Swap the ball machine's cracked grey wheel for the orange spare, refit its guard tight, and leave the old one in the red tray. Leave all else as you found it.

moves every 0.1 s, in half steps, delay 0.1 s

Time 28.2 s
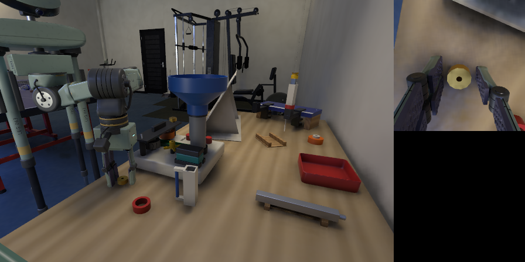C519 R447571362500600500600500495040e429516450

R500468500500502500503
R501452503500506500500
R501444507500516500506
R503430517503534499500
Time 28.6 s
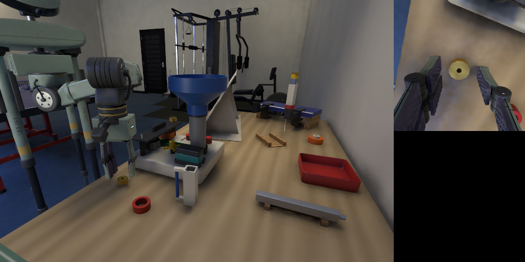C519 R448562363500600500599500489046e428512450

R503418530505552498503
R506418547505560498500
R512424562505564498504
R521434577506566496500
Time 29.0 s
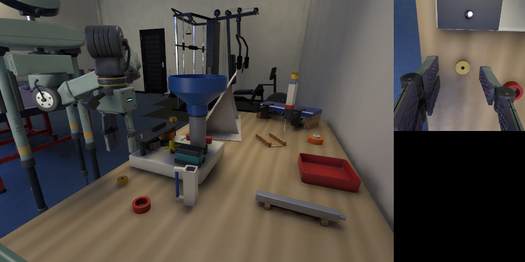C519 R449546372502600503587499450052e426505456

R523442585506568496505
R528454589506566496500
R534462590504566495505
R541470591504566495500
